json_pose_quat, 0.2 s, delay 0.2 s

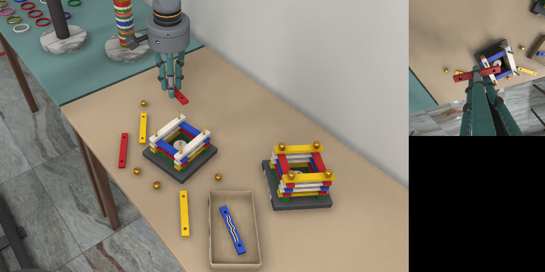R 667 20 163, 1 0 -100, 45 -89 0, 27. Camera 256 -592 760, 45 51 -73, 78 -63 4
{"arm": {"position": [0.667, 0.020, 0.163], "rotation": [0.001, 0.973, 0.229, 0.007], "gripper": 0.027}}

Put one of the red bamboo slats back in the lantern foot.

{"arm": {"position": [0.666, -0.055, 0.151], "rotation": [0.000, 0.941, 0.337, 0.002], "gripper": 0.018}}
